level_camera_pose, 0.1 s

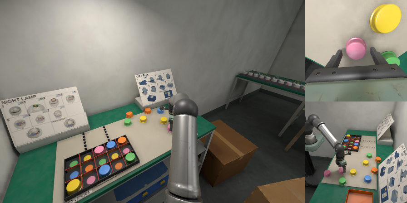R 148 658 729, 0 100 0, 24 0 97, 80. Base. Camera 708, 0 52 86, 100 0 0
R537665432500600500524500597080 B500500500

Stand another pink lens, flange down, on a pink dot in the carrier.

R537666432500600500524500597080
